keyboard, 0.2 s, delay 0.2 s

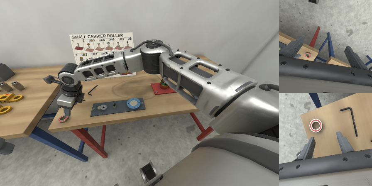R -329 365 270, -46 89 -3, -5 0 100, 58. L -356 237 35, 0 100 0, -89 0 -45, 110. Base. Camera 420, 0 70 71, 100 0 0

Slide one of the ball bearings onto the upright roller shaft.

R> a9 f2 s5 q1 j1
